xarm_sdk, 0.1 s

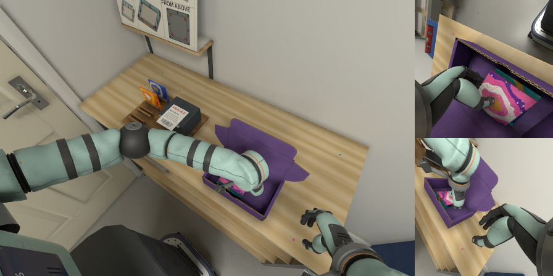R 447 -230 178, -7 12 -99, 88 48 0, 26, tips 13 20 105, 18 59 105, 3 58 105. L 502 -45 36, 27 55 -79, -12 83 54, 22, tips 12 -23 104, 18 -56 105, 3 -58 105. Base. Camera 281 -133 646, 36 40 -84, 68 -73 -6
right.set_servo_cartesian([447.1, -230.0, 177.6, 180.0, -8.1, 118.5])
right.set_gripper_position(277)
right.move_thumb(12.6, 19.7, 104.7)
right.move_index(18.0, 58.8, 105.3)
right.move_middle(3.1, 58.2, 105.1)
left.set_servo_cartesian([501.6, -44.9, 35.7, 145.5, 16.9, 176.7])
left.set_gripper_position(230)
left.move_thumb(12.0, -22.5, 104.2)
left.move_index(18.1, -56.4, 104.8)
left.move_middle(3.5, -57.5, 105.1)
base.move(0.0, 0.0, 0.0)

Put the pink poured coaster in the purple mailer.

right.move_thumb(12.7, 19.7, 104.7)
right.move_index(18.3, 58.9, 105.3)
right.move_middle(3.1, 58.1, 105.6)
left.set_servo_cartesian([501.4, -46.3, 31.8, 151.7, 17.7, 178.6])
left.set_gripper_position(485)
left.move_thumb(12.9, -11.3, 104.2)
left.move_index(18.2, -67.7, 104.4)
left.move_middle(3.5, -73.5, 103.1)
base.move(0.0, -0.1, 0.0)
